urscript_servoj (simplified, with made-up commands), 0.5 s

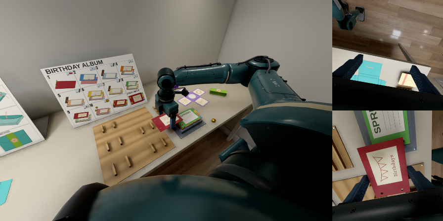R joints 88 59 -94 118 86 -86 -31, 396 -236 73, 0 0 -100, -100 -1 0, 89. L joints 108 14 73 110 69 95 53, 164 571 235, 0 0 -100, 0 100 0, 110. Torso joints 362. Base. Head -33 44. Camera 98 -45 470, 61 -39 -69, -54 -84 0
right: servoj([1.5310, 1.0233, -1.6349, 2.0617, 1.5060, -1.4981, -0.5353])
right: rq_move(50)
left: servoj([1.8859, 0.2448, 1.2813, 1.9175, 1.2110, 1.6572, 0.9187])
left: rq_move(0)
set_torso([0.362])
set_base([0.000, 0.000, 0.0000])
set_head([-0.5703, 0.7682])

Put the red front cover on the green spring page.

right: servoj([1.5123, 1.3285, -1.6307, 2.0648, 1.5100, -1.4808, -0.8376])
right: rq_move(54)
left: servoj([1.8858, 0.2446, 1.2809, 1.9164, 1.2109, 1.6571, 0.9200])
